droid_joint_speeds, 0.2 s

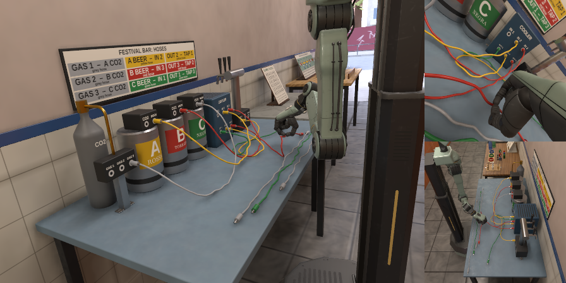R joints 80 -10 130 30 -91 -53, 249 -335 861, 0 -14 -99, 93 -36 5, 0, tips 22 46 130, 25 64 131, 8 55 74, -14 52 66. Torso joints 639. Base. Camera 130 1064 1309, 32 -90 -31, -95 -31 -9

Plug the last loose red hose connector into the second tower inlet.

[-0.28, -0.27, -0.08, -0.26, 0.27, 0.07, 1.00, 0.000, -0.002, 0.005, -0.001, 0.001, 0.005, 0.000, -0.005, 0.006, 0.000, 0.000, 0.006, 0.000, 0.000, 0.000, 0.00]
